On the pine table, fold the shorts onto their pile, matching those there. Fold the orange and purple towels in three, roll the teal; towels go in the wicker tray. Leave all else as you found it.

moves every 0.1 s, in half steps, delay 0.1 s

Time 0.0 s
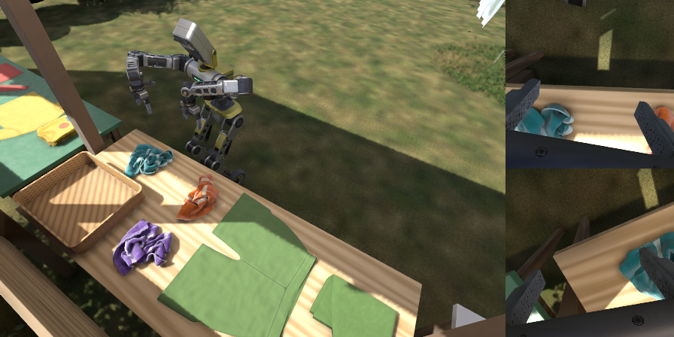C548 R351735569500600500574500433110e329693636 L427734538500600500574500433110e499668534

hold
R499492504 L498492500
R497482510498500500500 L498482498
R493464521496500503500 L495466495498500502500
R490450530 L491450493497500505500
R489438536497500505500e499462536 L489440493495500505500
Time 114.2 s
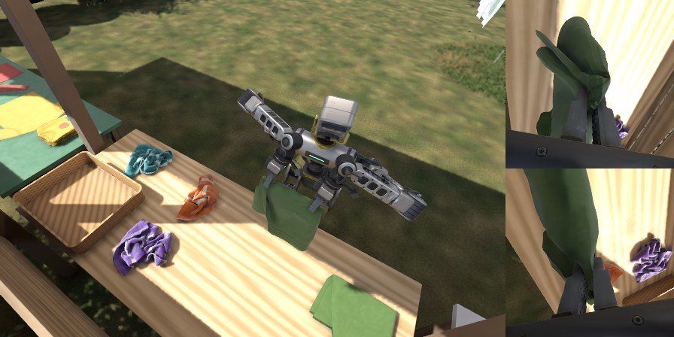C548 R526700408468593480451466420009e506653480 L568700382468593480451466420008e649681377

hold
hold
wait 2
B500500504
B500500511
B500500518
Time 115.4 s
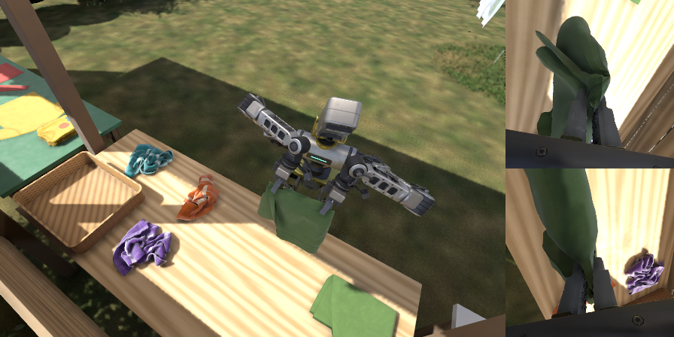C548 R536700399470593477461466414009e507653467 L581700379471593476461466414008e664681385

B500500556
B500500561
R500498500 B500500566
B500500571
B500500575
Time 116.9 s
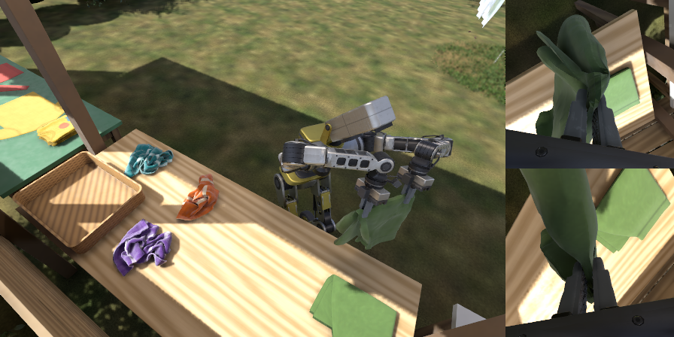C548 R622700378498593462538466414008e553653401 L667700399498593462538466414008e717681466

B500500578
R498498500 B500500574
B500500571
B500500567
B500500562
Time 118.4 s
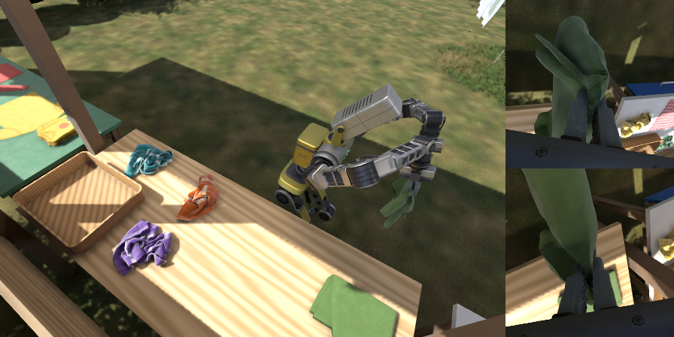C548 R673700404518593467578466447008e601653388 L702700445518593467577466447008e711681525

B518500499
B531500499
B543500500
B552500500
R502502500 B559500500
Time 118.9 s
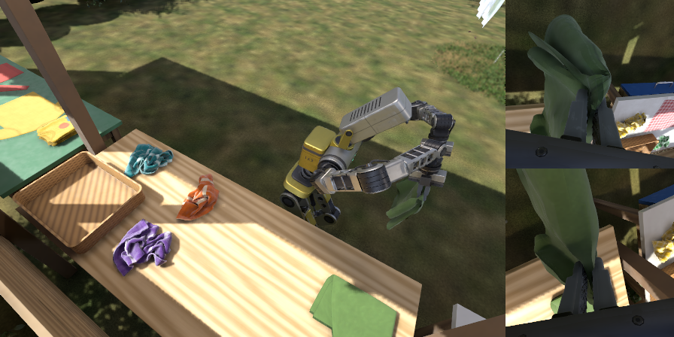C548 R683700398518593467577466446008e610653381 L711700438518593467577466447008e721681519

B564500500
B566500500
B565500500
B562500500
B557500500
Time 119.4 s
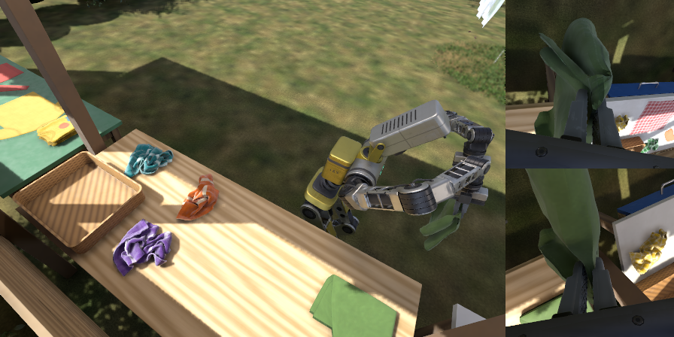C548 R714701377517593467577466446008e644653359 L743700418518593467577466447008e754681497

B549500500
B540500500
B529500500
B516500500
B505500499
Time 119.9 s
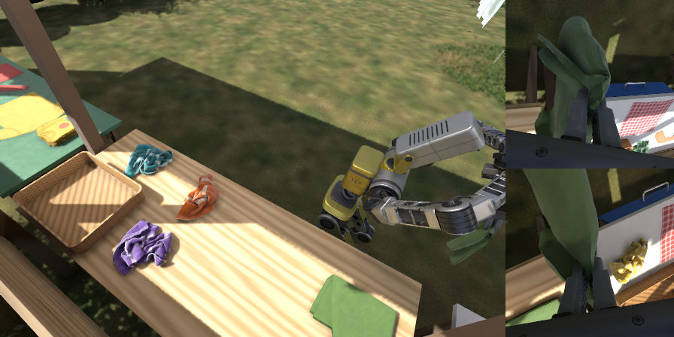C548 R733701365517593467577467446008e660653349 L761701406518593467577466447008e771681486

B500500495
B499500488
B500500481
B500500473
R498498498 L500500498 B501500466
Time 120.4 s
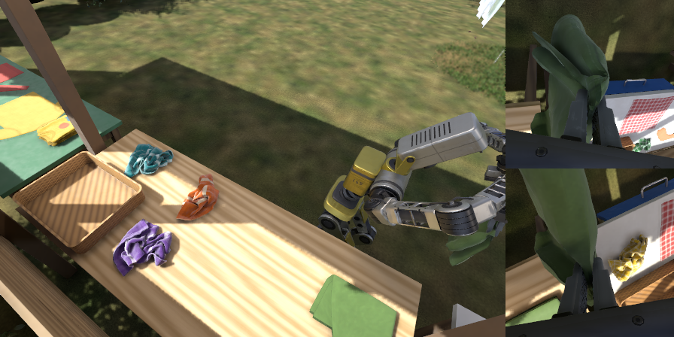C548 R730700363516593466575466444008e657653349 L760700402517593466576466444008e772681483

B501500460
B500500454
B500500448
L498498500 B500500442
L500498500500502500500 B500500436
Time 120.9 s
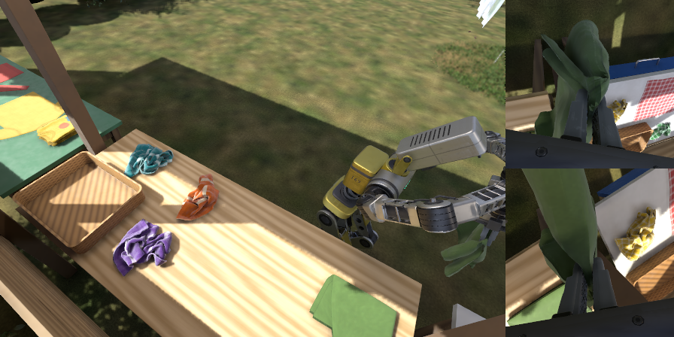C548 R717700353511593464566466433008e642653351 L752700387512593464566466433008e776681465

L500498500 B500500432
L498498500 B500500428
R498500500 B500500424
B500500421
B500500419
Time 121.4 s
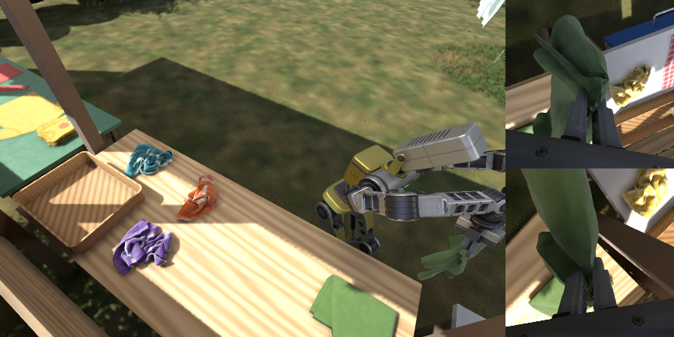C548 R688701341500593463544466417008e613653362 L732700364500593462544466417008e777681427

B500500417
B500500415
B500500414
B500500414
R500498500498502500500 B500500415
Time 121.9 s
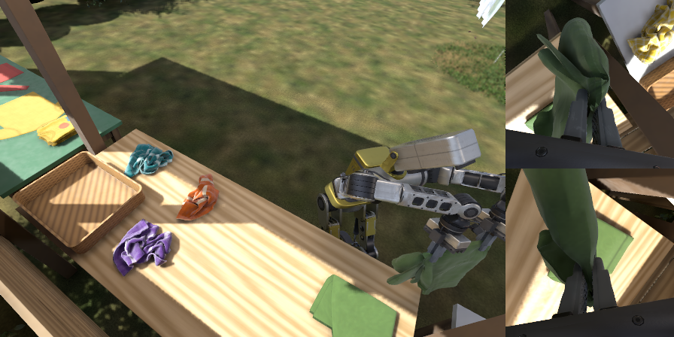C548 R658701338490593464519466408008e594653376 L707700347490593464519466408008e769681399

B500500417
B500500419
R500500500500500500500 B500500421
B500500423
B500500427
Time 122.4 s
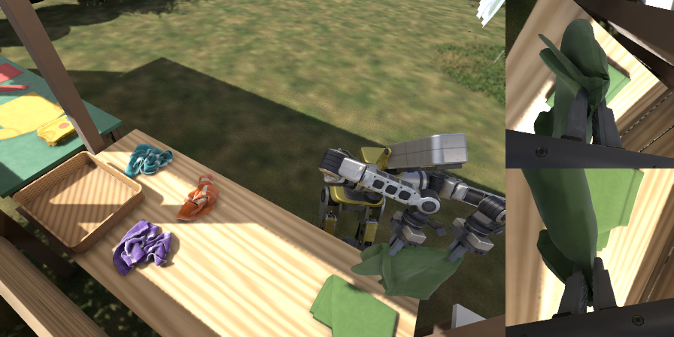C548 R623700345478593469487466407008e574653405 L672700338478593469487466407008e745681364

R500498502 B500500431
B500500436
B500500441
B500500447
L502500500 B500500453
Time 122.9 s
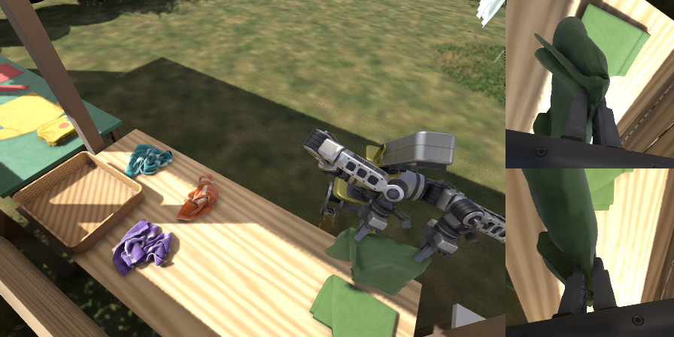C548 R600700357471593475465466413008e567653427 L646700339472593475465466413007e724681347

B500500459
B500500466
R502500500 B500500473
L502498500 B500500480
B500500486
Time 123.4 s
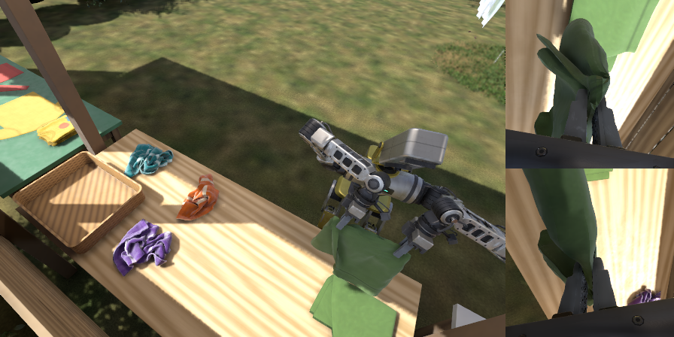C548 R589700366468593479455466418008e566653437 L633700341469593479454466418007e714681340

R502498498500500500500 L502498500
hold
hold
L502500500500500500500
hold
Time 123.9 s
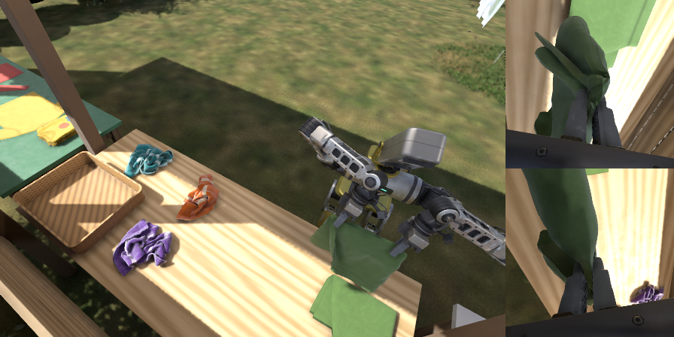C548 R588700367468593480453466419008e566653439 L630700342468593480453466419007e711681339

hold
hold
hold
hold
hold
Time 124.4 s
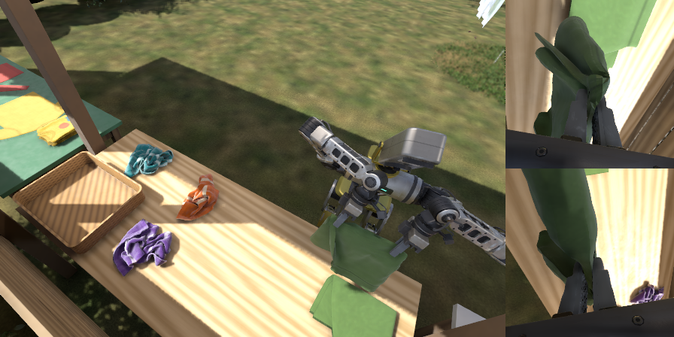C548 R588700367468593480453466419008e566653439 L631700342468593480453466419007e712681339

hold
hold
hold
hold
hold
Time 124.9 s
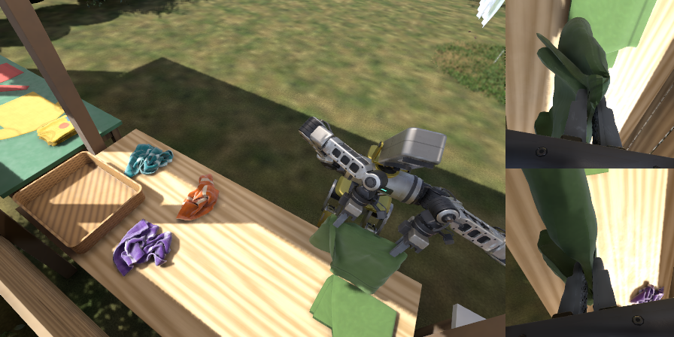C548 R588700367468593480453466419008e566653439 L631700342468593480453466419007e712681339

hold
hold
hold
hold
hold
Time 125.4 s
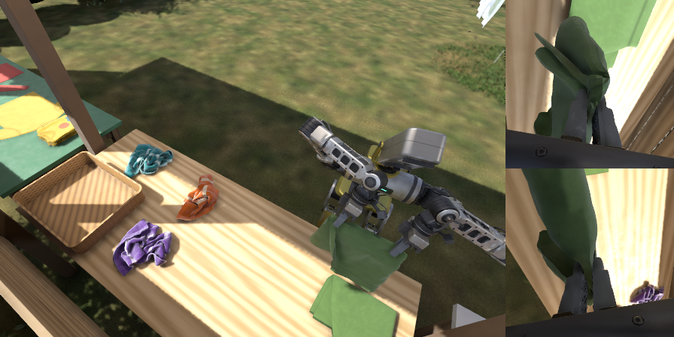C548 R588700367468593480453466419008e566653439 L631700342468593480453466419007e712681339

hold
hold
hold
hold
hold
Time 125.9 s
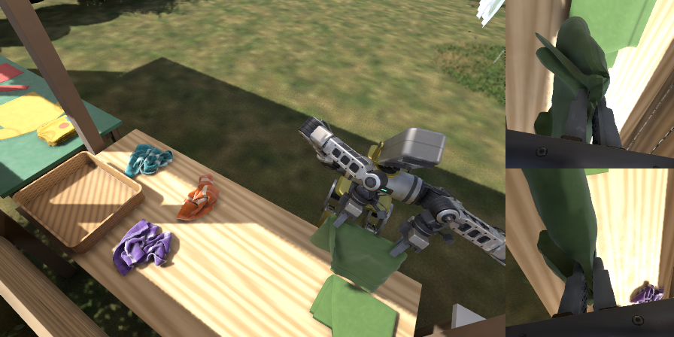C548 R588700367468593480453466419008e566653439 L631700342468593480453466419007e712681339

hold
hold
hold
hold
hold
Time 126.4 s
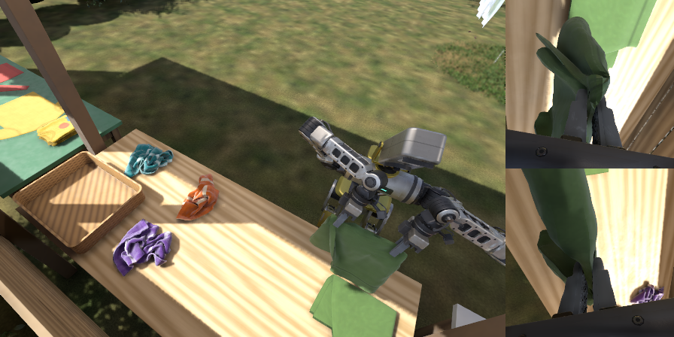C548 R588700367468593480453466419008e566653439 L631700342468593480453466419007e712681339

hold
R500500498 L500500498
R500500488498500500500 L500498488496500501500
R501500476494500501500 L501498476494500501500
R500498460490498501500 L500498460490498501500
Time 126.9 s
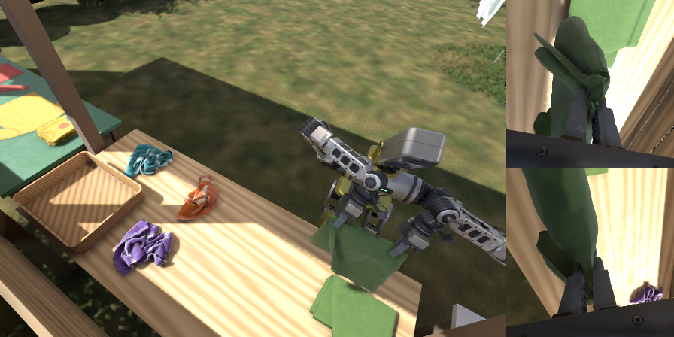C548 R588700365468592479453465419008e567653437 L630700340468592478453465419007e712681339

R501498447486498502500 L501500445488498502500
R499498437484498502500 L499500436484498502500
R499500434484498502500 L499498432482498502500
R497498434482498502500 L496498430482498502500
R497498434482496502500 L496498430482496502500
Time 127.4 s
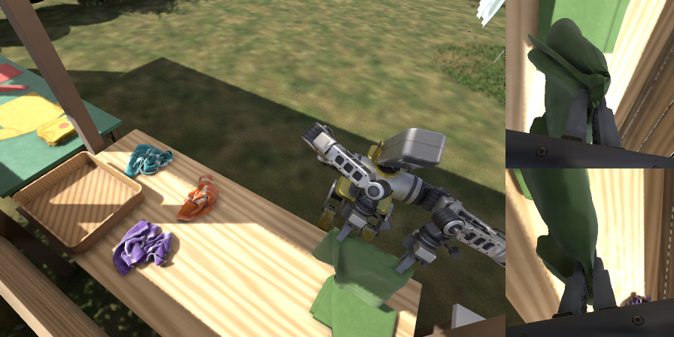C548 R588700352467589468455456423008e569654431 L630700327467589468455455423007e713683338

R497498432482496502500e513506474 L495500432482496502500e502502500
R495500432482498500500e513508474 L495498432482498502500
R493498434482498502500e511510474 L493498432482498502500
R491500435482496502500e508514473 L493500434482496502500
R489498435482496502500e509514475 L491500435482496502500
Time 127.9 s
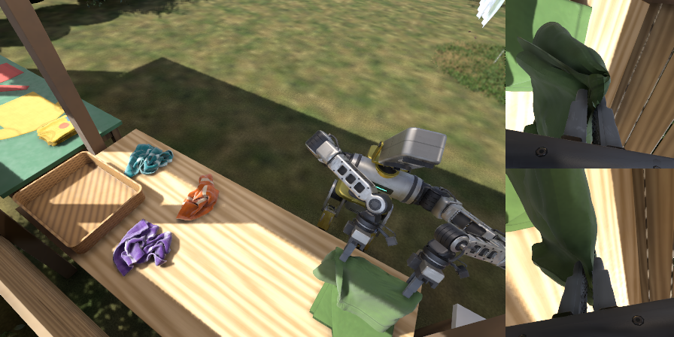C548 R586700332466582453458442430008e572658422 L628700306466581453458442430007e712685338

R489500437482498502500 L489500435482498502500
R487500437482500504500 L487500435484498504500
R485502435485500506500 L485502435485500508500
R483504436485500508500 L485506437485500508500
R483508438485500510500 L485508437485500508500
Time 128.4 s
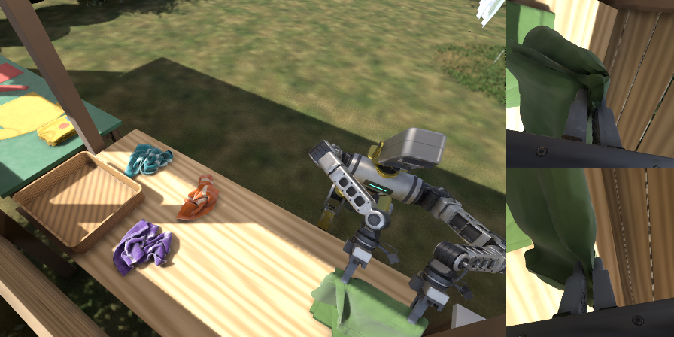C548 R583701315464573442462431438008e576663413 L625701289464573442462431438007e710688336

R481510438485500510500 L481510438485500508500
R479512438485500508500 L481512438485500510500
R479514438485500508500 L479514438485500508500e485514496
R480514440485500508500 L479514438485500508500e483512496
R478514442485500508504 L480516442485498508500
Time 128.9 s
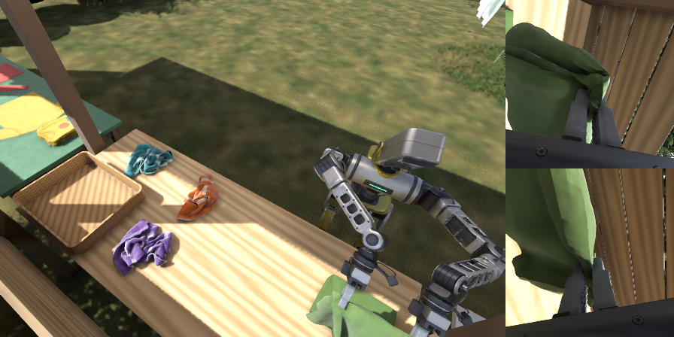C548 R578705298459562433468421447008e581671403 L620704272459562433467421448007e706693335

R479514448487500508500 L483516450487500508500
R482512460489500506500 L487512461489500506500
R488506473493500505500 L490506473493500505500
R494502487 L494502487
R497500496
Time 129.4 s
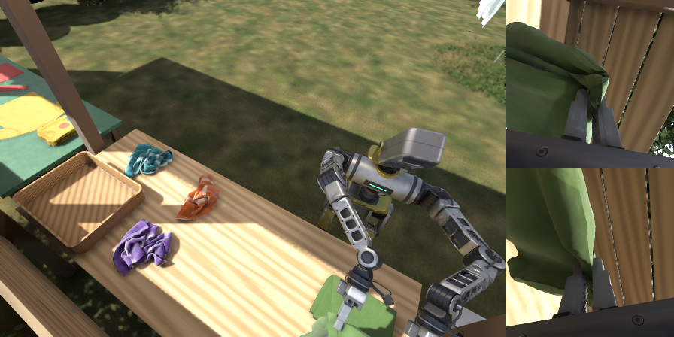C548 R574708287456554428472416454008e584678397 L616708261455553428472415455007e702697334

R500498500498500500500
hold
hold
L500498500498498500500
hold
